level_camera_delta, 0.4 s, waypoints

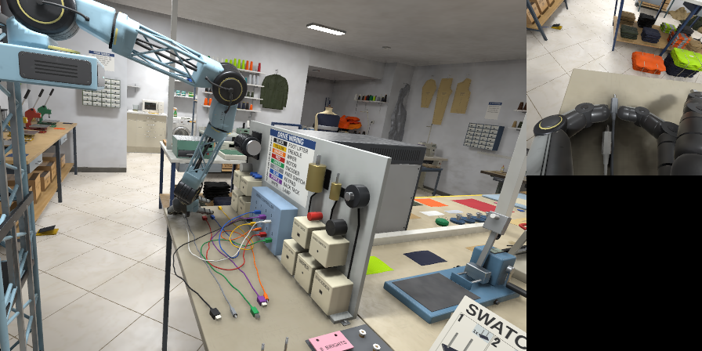R -322 555 1362, -20 63 75, 92 -14 37, 11, tips 0 -19 158, 30 121 160, 0 15 160, -30 125 157. Base. Camera 565, 3 24 97, 99 -11 0

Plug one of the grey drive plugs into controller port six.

R501500501500500500492t500503500i500504496m500497500r500500500 B500500500
